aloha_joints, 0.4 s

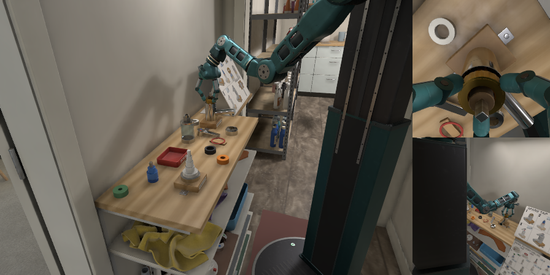R joints 79 37 77 30 -87 134, 234 -510 1034, -1 0 -100, -88 47 1, 42, tips 0 -29 151, 26 15 151, -25 15 152. Torso joints 811. Base. Camera 756 523 1381, -39 -82 -43, -90 44 -3
[1.378, 0.639, 1.346, 0.517, -1.510, 2.347, 0.29, 0.000, -0.029, 0.151, 0.026, 0.015, 0.151, -0.025, 0.015, 0.152, 0.811, 0.000, 0.000, 0.000]

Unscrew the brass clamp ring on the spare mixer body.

[1.409, 0.881, 0.869, 0.710, -1.899, 1.454, 0.19, 0.000, -0.009, 0.143, 0.001, 0.001, 0.138, 0.000, 0.000, 0.139, 0.811, 0.000, 0.000, 0.000]
